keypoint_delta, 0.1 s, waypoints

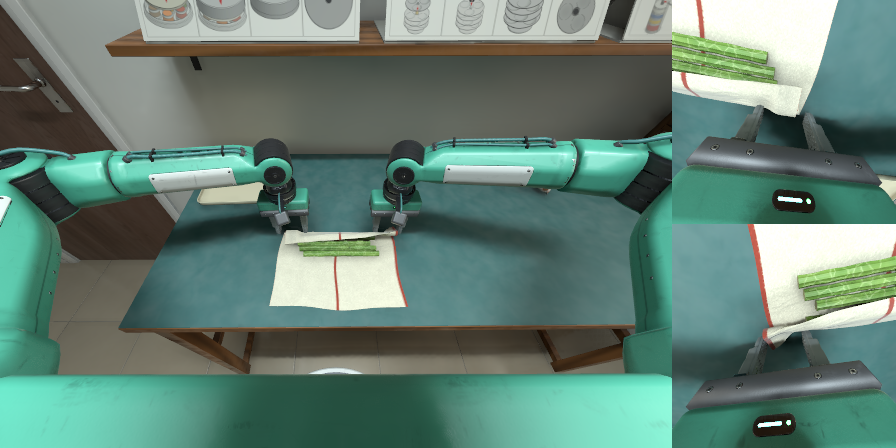R 136 495 396, -1 100 0, -100 -1 -1, 52. L -116 488 392, 3 100 2, -100 3 -2, 59. Base. Head 0 50. Camera 1294, 0 77 64, 100 0 0

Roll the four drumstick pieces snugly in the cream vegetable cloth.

R500503500500499501500499499 L502509499496500498496502495 B501501500 E500499
